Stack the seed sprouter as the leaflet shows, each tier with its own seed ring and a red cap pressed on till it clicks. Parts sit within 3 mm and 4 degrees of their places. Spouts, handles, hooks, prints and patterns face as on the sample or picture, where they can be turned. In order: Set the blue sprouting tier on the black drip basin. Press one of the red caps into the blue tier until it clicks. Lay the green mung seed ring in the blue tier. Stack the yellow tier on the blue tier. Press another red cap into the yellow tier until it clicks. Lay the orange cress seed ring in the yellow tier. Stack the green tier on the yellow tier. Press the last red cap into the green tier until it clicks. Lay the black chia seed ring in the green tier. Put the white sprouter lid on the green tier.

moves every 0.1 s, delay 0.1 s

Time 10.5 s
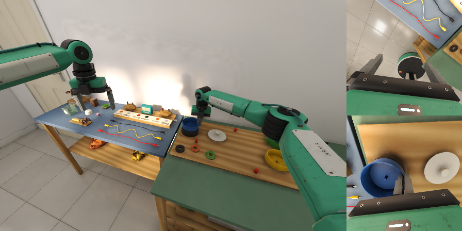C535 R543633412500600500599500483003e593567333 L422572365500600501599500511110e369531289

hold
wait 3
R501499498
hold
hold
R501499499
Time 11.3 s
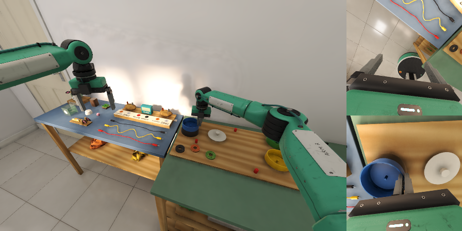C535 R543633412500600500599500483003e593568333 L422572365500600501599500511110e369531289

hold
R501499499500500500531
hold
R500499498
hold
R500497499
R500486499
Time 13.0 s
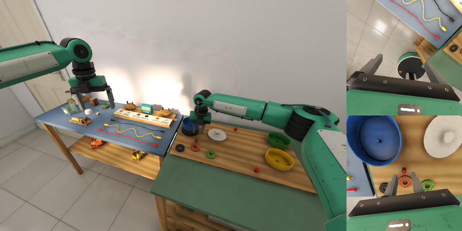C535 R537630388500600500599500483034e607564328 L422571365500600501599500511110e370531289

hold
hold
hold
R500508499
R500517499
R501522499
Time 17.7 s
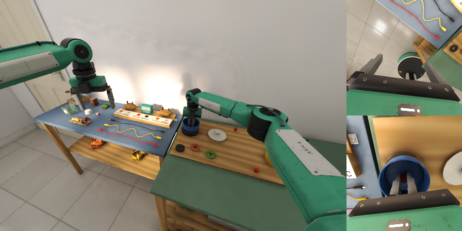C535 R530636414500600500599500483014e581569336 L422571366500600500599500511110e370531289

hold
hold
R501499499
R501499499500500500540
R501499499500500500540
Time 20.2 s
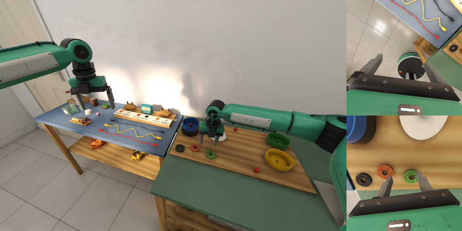C535 R550634369500600500599500483062e624565318 L422571365500600501599500511110e370531289

R507516482
R502508492
hold
hold
hold
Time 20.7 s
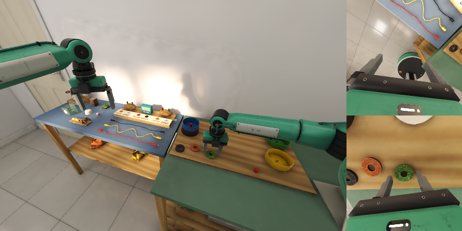C535 R552639363500600500599500483062e629568313 L422571366500600501599500511110e370531289

R500505499
R500510499
R500513499
R500512499
R500507499
R500502499
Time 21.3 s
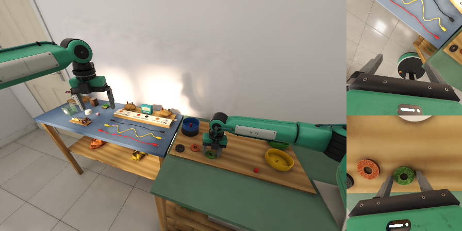C535 R552644363500600500599500483062e629570313 L422571366500600501599500511110e370531289

hold
hold
R500499499500500500497
hold
R500499499500500500497
hold
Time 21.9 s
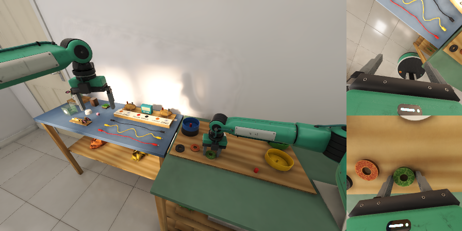C535 R552645363500600500599500483056e629570314 L422571366500600501599500511110e370531289

R500499499500500500497
hold
R500499499500500500497
hold
R500499499500500500497
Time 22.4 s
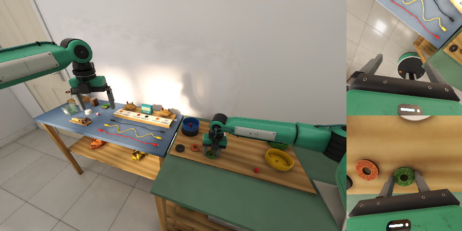C535 R552645362500600500599500483051e629570314 L422571366500600501599500511110e370531289

hold
R500493500501500500497e498493502
R499482502e497490503
R495471509500500500497
R490466520
R485467533500500500497
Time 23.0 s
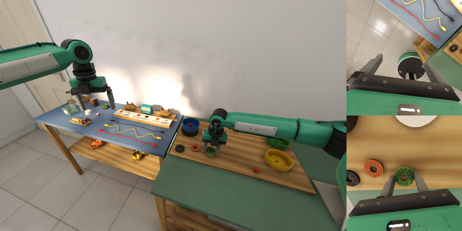C535 R551637365500600500599500483049e628567314 L422572366500600501599500511110e369531289

R482475542
R480482546500500500497
R480485546
R480485546501500500497
R480484546
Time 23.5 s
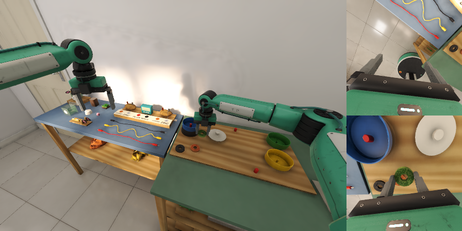C535 R541627388500600499599500483048e612564325 L422572365500600501599500511110e370531289

R480485546
R480488547501500500497
R483496540
R488508528
R495512515
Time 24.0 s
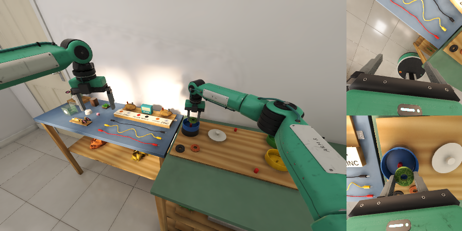C535 R532622411500600499599500483047e588562335 L422572365500600501599500511110e370531289

R499507505501500500497
R501501500
hold
hold
R500507499
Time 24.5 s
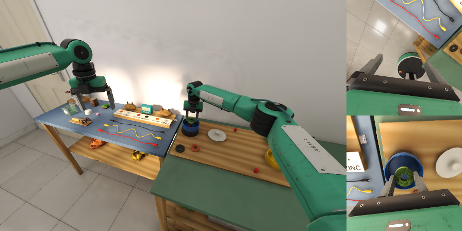C535 R530625413500600500599500483047e583564336 L422572365500600501599500511110e370531289

R499514499
R499519499
R500519499
R501519499
R501517499
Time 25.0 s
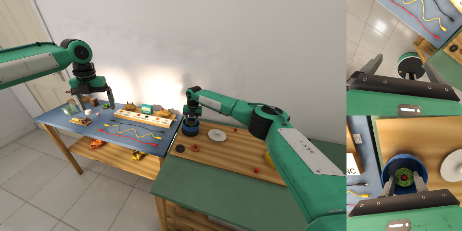C535 R530633413500600500599500483046e582568336 L422572365500600501599500511110e370531289

R501510499
hold
hold
R500499499
R500498498
hold
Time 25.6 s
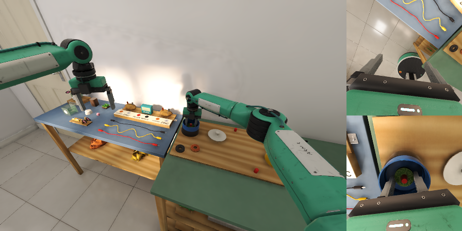C535 R530637414500600500599500483046e581570336 L422572365500600501599500511110e370531289

R500498497
R500499498
R500500498
hold
hold
R501500499500500500514
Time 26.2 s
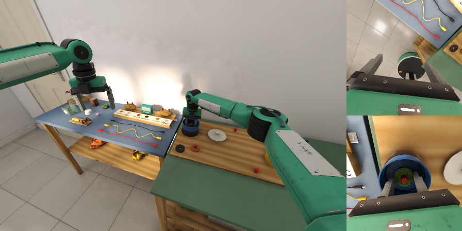C535 R530637413500600500599500483046e581570336 L422572365500600501599500511110e370531289

hold
hold
hold
R500496499
R500485498
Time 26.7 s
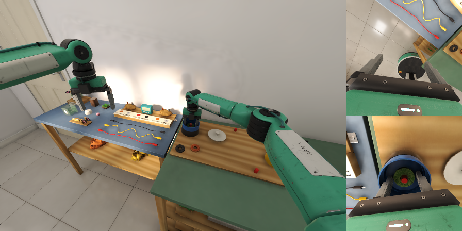C535 R530637413500600500599500483060e581570336 L422572365500600501599500511110e370531289

R501472498
R502457497
R505449495e504473499 Le502500503
R518456487500499500500
R533471478500498500500
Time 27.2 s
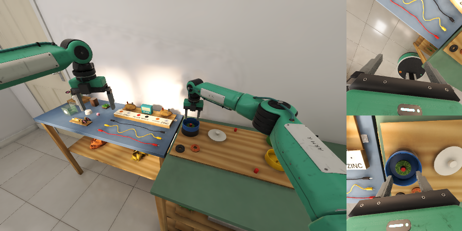C535 R531619412500600500599500483060e584562336 L422572365500600501599500510110e370531289

R544490471500498500500
R548502469499497500500
R549509467499497500500
R548510467499497500500
R547510467500498500500
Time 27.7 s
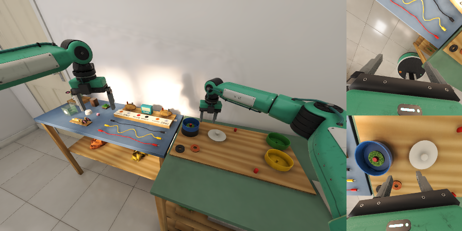C535 R553617397500600501599500488060e610559326 L422572365500600501599500511110e369531289

R547509468500498500500
R548509468499497500500
R548509468499497500500
R547509468499498500500
R547508467500498500500
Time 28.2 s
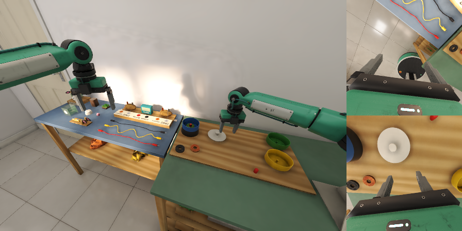C535 R578622381500600500600500493060e633562310 L422572365500600501599500511110e369531289

R547508467500497500500e530501462
R547508468500497500500
R546508468499497500500
R547509468
R547509468500498500500
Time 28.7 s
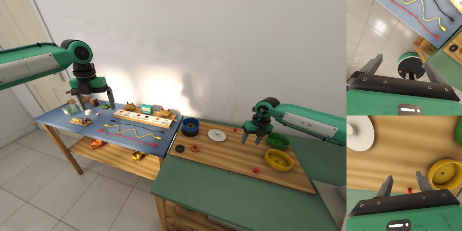C535 R602627365500600500600500498060e650563288 L422572366500600501599500511110e369531289

R545510469500497500500
R536512475
R525513482500499499500
R512509491
hold
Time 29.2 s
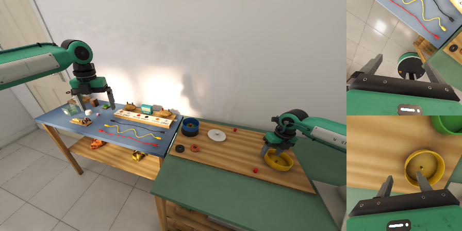C535 R621633353500600500600500501060e658565269 L422572366500600501599500511110e369531290

hold
hold
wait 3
R498499499
hold
hold
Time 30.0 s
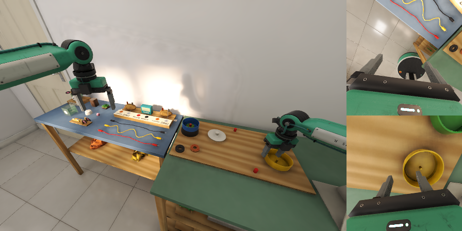C535 R621633353500600500600500501060e659565268 L422572366500600501599500511110e369531289

hold
R499506499500500500465
R499513499
R499517499
R499515499
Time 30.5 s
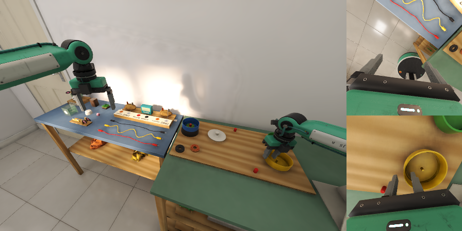C535 R621637353500600500600500501026e659565269 L422572366500600501599500511110e369531290

R499509499
hold
hold
hold
R500499499500500500474
hold
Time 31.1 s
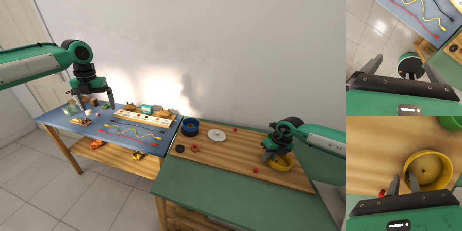C535 R621641353500600500600500501025e658566270 L422572366500600501599500511110e369531290

R499499499
hold
R495494501
R488487505
R477482512
